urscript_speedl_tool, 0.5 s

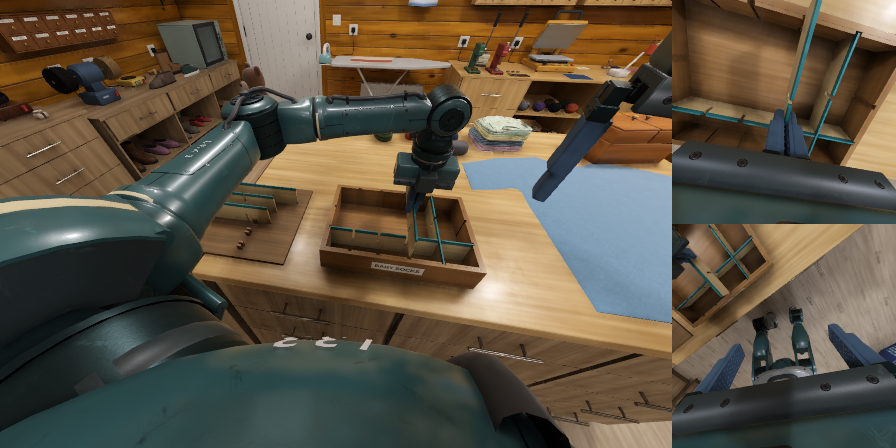R 250 127 142, 0 100 0, 85 0 -52, 110. L 173 337 382, 1 100 5, 98 0 -18, 3. Base. Head 32 46. Camera 457, 0 72 70, 100 0 0

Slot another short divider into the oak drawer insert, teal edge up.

speedl(in_tool([0.000, 0.000, 0.000, 0.00, 0.00, 0.00]), a=5) # right
rq_move(0) # right
speedl(in_tool([-0.006, 0.001, 0.025, 0.00, 0.00, 0.00]), a=5) # left
rq_move(254) # left
set_base([0.000, 0.000, 0.000])
set_head([0.00, 0.00])
